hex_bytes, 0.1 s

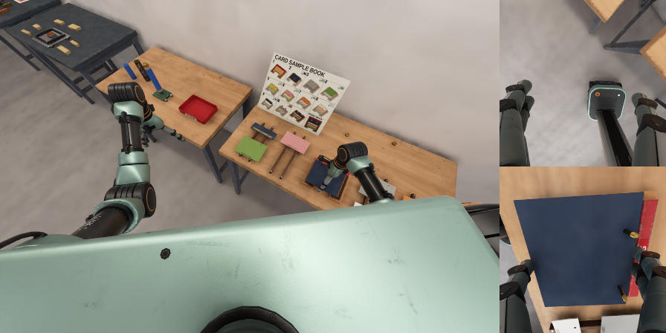R 366 738 304, 3 100 2, 54 -3 84, 126, tips 0 -73 145, 12 71 146, -12 71 146. L -365 588 410, 0 100 0, 99 0 12, 126, tips 0 75 145, 12 -74 147, -12 -74 147. Base. Camera 1660, 0 90 44, 100 0 0

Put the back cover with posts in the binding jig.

7AD86A84F7BD7EE80C1D68008008008008008008008008008018057FF800800800000800800800800800800800800800800800800
